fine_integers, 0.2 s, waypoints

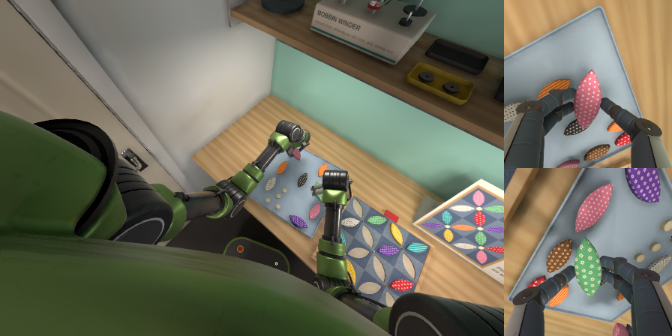R 480 -168 85, 10 22 -97, -48 87 15, 33, tips 0 -25 144, 12 24 146, -12 25 146. L 638 -10 108, 11 -4 -99, 68 -73 10, 33, tips 0 25 145, 12 -25 147, -12 -26 146. Base. Camera 94 22 882, 43 16 -89, 35 -94 0
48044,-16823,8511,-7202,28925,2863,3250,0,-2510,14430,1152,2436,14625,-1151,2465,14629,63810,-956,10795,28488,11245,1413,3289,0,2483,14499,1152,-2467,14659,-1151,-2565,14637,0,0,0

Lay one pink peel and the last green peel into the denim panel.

46388,-20155,8197,-11387,29116,282,1705,0,-1155,14032,1151,1283,14281,-1151,1214,14272,64437,-2605,8534,29030,11824,106,1740,0,1423,14197,1152,-1503,14397,-1151,-1760,14437,0,10,3
